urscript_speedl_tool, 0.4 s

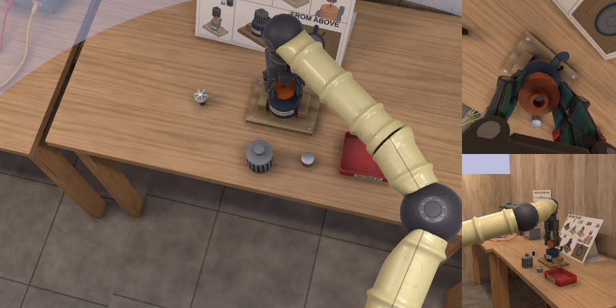R 17 1375 735, 0 100 0, 99 0 11, 56. Camera 1507, -8 92 37, 100 8 0

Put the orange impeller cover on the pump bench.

speedl(in_tool([-0.054, -0.170, -0.009, 0.01, 0.01, -0.15]), a=5)
rq_move(148)
